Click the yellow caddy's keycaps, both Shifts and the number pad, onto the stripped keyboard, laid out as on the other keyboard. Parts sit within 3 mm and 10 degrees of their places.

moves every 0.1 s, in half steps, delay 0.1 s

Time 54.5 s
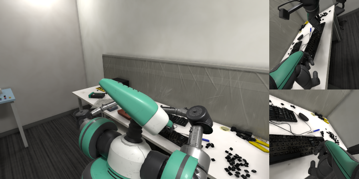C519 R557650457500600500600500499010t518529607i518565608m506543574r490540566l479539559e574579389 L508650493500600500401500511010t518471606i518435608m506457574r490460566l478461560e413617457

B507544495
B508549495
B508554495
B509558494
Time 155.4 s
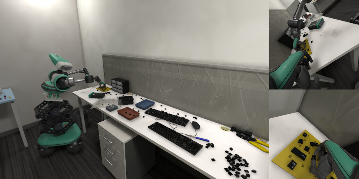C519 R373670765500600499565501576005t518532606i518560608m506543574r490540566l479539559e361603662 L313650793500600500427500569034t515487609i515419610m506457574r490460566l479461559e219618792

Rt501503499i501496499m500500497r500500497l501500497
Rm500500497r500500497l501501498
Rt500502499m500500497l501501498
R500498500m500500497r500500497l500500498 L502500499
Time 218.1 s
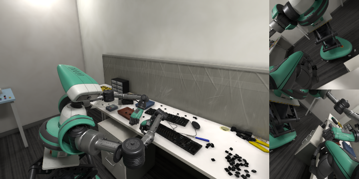C519 R519649448500600500427500568003t518533606i518559607m506544565r490542557l478541552e500604361 L501649481500600500568500573004t518467606i518440608m506456564r490458557l478458552e445605527

B499490499
hold
B501498500
B503497499
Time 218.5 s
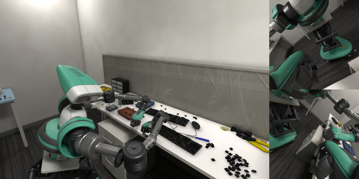C519 R521649444500600500427500569003t518533606i518559607m506544565r490542557l478541552e502604357 L503649477500600500569500573004t518467606i518440608m506456564r490458557l478458552e447605522

B507492499
B511488498
B515483497
B519480497
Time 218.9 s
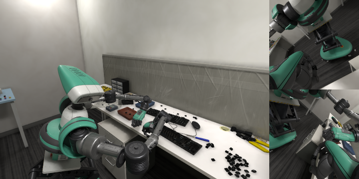C519 R524649442500600500428500569003t518533606i518559607m506544565r490542557l478541552e505604355 L506649475500600500569500572004t518467606i518440608m506456564r490458557l478458552e451605521

B523476497
B526474496
B528470495
B531468495
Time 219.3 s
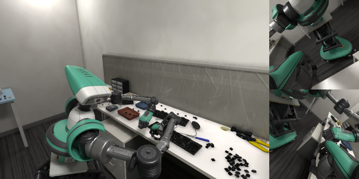C519 R537649436500600500428500570003t518533606i518559607m506544565r490542557l478541552e517604349 L520649470500600499570500572004t518467606i518440608m506456564r490458557l478458552e464605516

B533465495
B535464494
B536462494
B537462494
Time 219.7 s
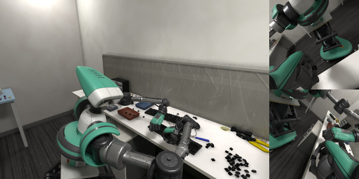C519 R556649427500600500429500571003t518533606i518559607m506544565r490542557l478541552e534604341 L539649461500600500571500571004t518467606i518440608m506456564r490458557l478458552e485605508

B537461494
B536461494
Rt499502498 B536462494
B535464494
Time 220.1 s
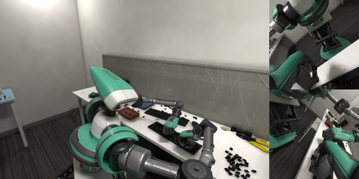C519 R575649418500600500431500572003t518533606i518559607m506544565r490542557l478541552e554604331 L559649452500600500572500569004t518467606i518440608m506456564r490458557l478458552e507605499

B534465495
B531467495
B529469495
B526472495
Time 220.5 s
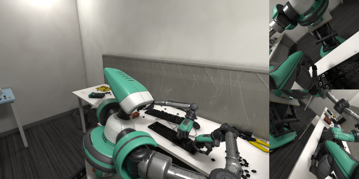C519 R597649407500600500432500573003t517533606i518559607m506544565r490542557l478541552e572604321 L581649441500600500573500568004t518467606i518440608m506456564r490458557l478458552e528605490

B524476497
B520480497
B516483497
B512487498
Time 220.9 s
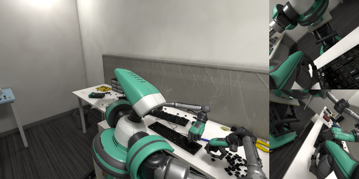C519 R610649400500600500433500574003t517533606i518559607m506544565r490542557l478541552e585604314 L594649435500600500574500567004t518467606i518440608m506456564r490458557l478458552e543605484

B509491499
B505495499
hold
Lt501496498i500503499
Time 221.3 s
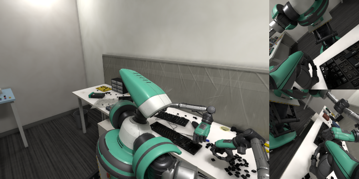C519 R616649397500600500433500574003t517533606i518559607m506544565r490542557l478541552e590604311 L601649431500600500574500567004t518467606i518440608m506456564r490458557l478458552e549605481

hold
hold
hold
L491510505500502500500
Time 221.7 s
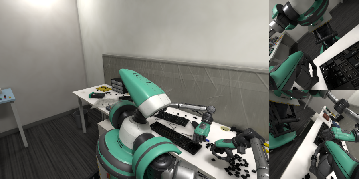C519 R616649397500600500433500574003t517533606i518559607m506544565r490542557l478541552e590604311 L601649431500600500574500567003t518466606i518440608m506456564r490458557l478458552e549605481

L483524511
L480548514499504503500
L482566514497504508500
L489560510496502513500
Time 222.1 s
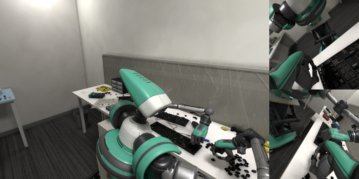C519 R616649397500600500433500574003t517533606i518559607m506544565r490542557l478541552e590604311 L598654433499600499575501566003t518466605i518440608m506456564r490458557l478458552e547608484

L496538505496500513500
L498516501497500508500
hold
hold
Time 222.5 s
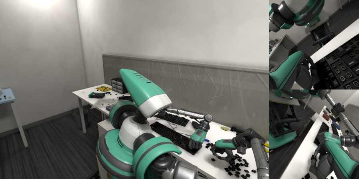C519 R616649397500600500433500574003t517533606i518559607m506544565r490542557l478541552e590604311 L596663434491600497576509565003t518466605i518440608m506456564r490458557l478458552e547614482

hold
L500506500495502503500
L498512501492504506500
L498514501e503504492
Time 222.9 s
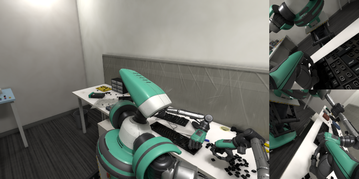C519 R616649397500600500433500574003t517533606i518559607m506544565r490542557l478541552e590604311 L596664434490599496576510564003t518466605i518440608m506456564r490458557l478458552e548614482

L499512503e503500496
L498508501e502500499
hold
Lt500498499
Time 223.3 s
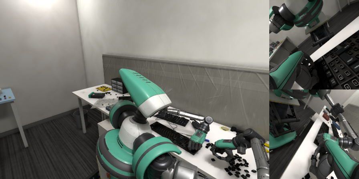C519 R616649397500600500433500574003t517533606i518559607m506544565r490542557l478541552e590604311 L596667435488599494576514563003t518466605i518441607m506456564r490458557l478458552e548615481

L500500500
L500500500500500500500
Lt500499500i500501500
Lt500501500i500499500
hold
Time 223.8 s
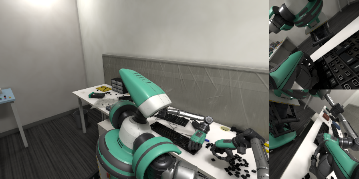C519 R616649397500600500433500574003t517533606i518559607m506544565r490542557l478541552e590604311 L596666435488599493576514563004t518466606i518440607m506456564r490458557l478458552e548615481

Lt500502500i500498500
Lt500503500i499497501
Lt500503500i499496501
hold
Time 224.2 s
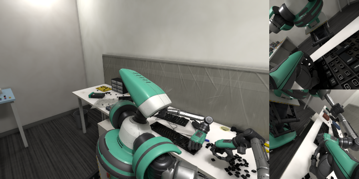C519 R616649397500600500433500574003t517533606i518559607m506544565r490542557l478541552e590604311 L596666435488599493576514563007t518469606i518439607m506456564r490458557l478458552e548615481

Li499496501
hold
Lt500499500
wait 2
L500488500
L496478497
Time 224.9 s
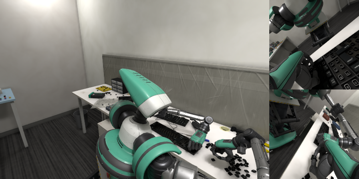C519 R616649397500600500433500574003t517533606i518559607m506544565r490542557l478541552e590604311 L596666435488599493576514563009t518470606i518436607m506456564r490458557l478458552e548615481

L483480489496500497500m500500502r500501502l500501501
L472490481495500496500t499501500i500501500m500501505r500501504
L477502482496500497500m500500506l501502503
L488508490m500500506l501502504
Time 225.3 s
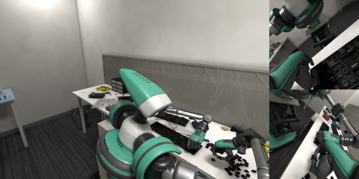C519 R616649397500600500433500574003t517533606i518559607m506544565r490542557l478541552e590604311 L593663432489599492577513563010t518470606i517435608m506456566r490459559l478459553e546615484

L495510496m500500505r500500502l501501506
L496506497m500500502r500500502
L496506497t500501501m500500502r500500502
L495506496t500501502r500500502
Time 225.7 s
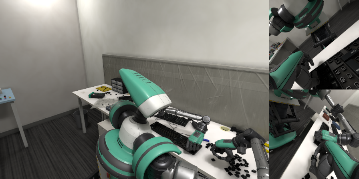C519 R616649397500600500433500574003t517533606i518559607m506544565r490542557l478541552e590604311 L592664431490599491577513563009t517470605i518436608m506456573r490459562l479461558e546616485

Rt500501499i501495498 L496506497r500500502
L496508497
Lr500501501
L497508499t501501502
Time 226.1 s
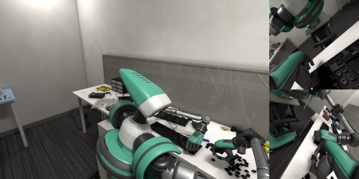C519 R616649397500600500433500574003t517533606i519559608m506544565r490542557l478541552e590604311 L591664430490599491577513563009t517470606i518436608m506456574r490459565l479461559e545616485

L497500499t501502502r500501501
L498494501
L513492509
L527492518e511488483
